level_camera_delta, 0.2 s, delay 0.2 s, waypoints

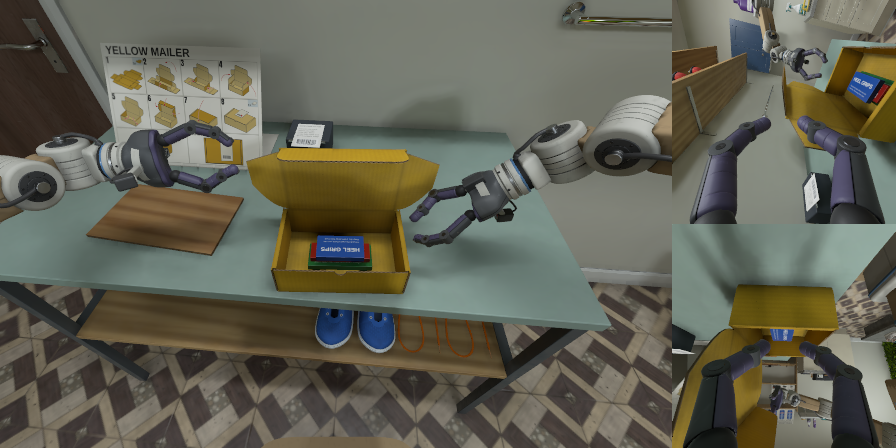R 152 405 369, -73 69 3, -4 0 -100, 33, tips 0 -24 146, 0 26 147. L -177 284 411, 100 1 10, 2 97 -24, 30, tips 0 24 146, 0 -23 147. Base. Head 0 47. Camera 518, 0 74 68, 100 0 0

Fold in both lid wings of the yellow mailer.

R530485505501505506499t500499500i500498499 L470510508531510514501t500501500i500498500 B500500500 E500500
